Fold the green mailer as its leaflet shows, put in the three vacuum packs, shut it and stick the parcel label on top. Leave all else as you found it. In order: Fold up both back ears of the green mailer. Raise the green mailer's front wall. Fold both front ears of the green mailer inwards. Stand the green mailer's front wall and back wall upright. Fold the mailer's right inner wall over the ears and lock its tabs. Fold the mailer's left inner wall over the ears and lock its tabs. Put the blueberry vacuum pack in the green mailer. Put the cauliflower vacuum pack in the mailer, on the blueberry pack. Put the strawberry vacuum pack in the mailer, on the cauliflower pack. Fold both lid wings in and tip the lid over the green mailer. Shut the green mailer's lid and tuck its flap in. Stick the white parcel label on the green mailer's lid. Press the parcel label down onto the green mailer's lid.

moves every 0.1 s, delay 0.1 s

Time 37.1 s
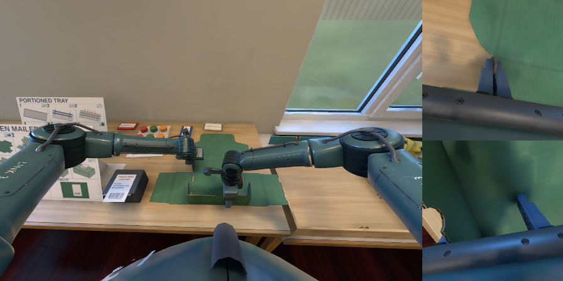C541 R517642325499600503502497600075e581554303 L478633370501584555600501498003e417557308

L502488473499501499500
L502491468e487493496
L503496465498502499506
L503502463
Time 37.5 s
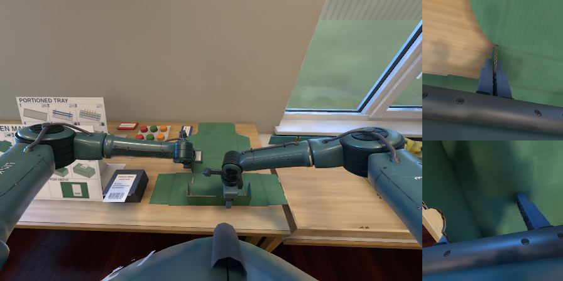C541 R517642325500600503501497600075e581554303 L477629362500583556600501500003e413555307

L503510463
L503516467
L503521472e499510497
L503525479e502511498
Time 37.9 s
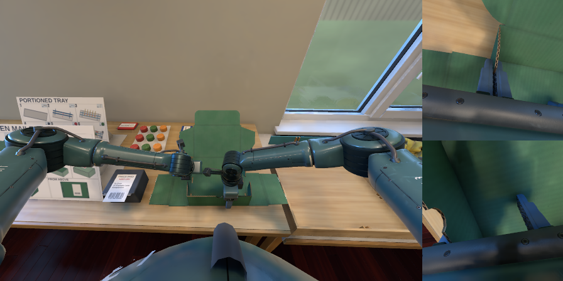C541 R517642325499600503501497600075e581554303 L477630349500582557600501499003e410557305

L502529487e505514498
L502531494497501499500e505515498
L503532499
L502530498
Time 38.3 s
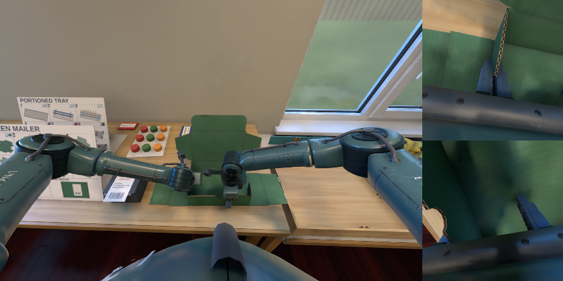C541 R517642325499600503501497600074e581554303 L478638344500583556600501499003e411561305

hold
L502523496
L502517496
L502514496
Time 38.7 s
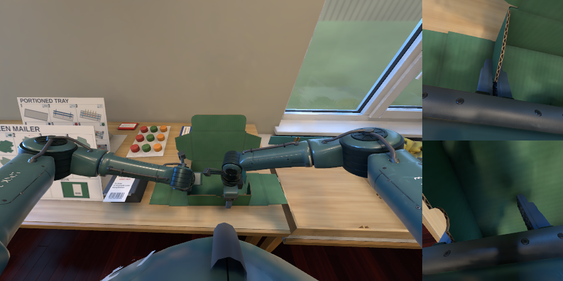C541 R517642325499600503501497600074e581554303 L477640345500583555600501499003e411562305

hold
hold
R502501500497500499514
R501491502497498499500
R501474503
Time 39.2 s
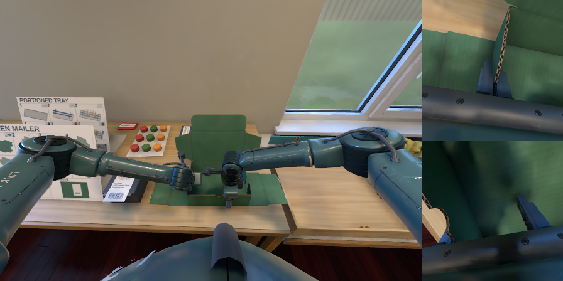C541 R517642325500600503501497600074e581554303 L478640345500584555600501499003e411562305

R500459502
R500452501e509471500
R503453502499504501460e509470499
R519464506499521501460
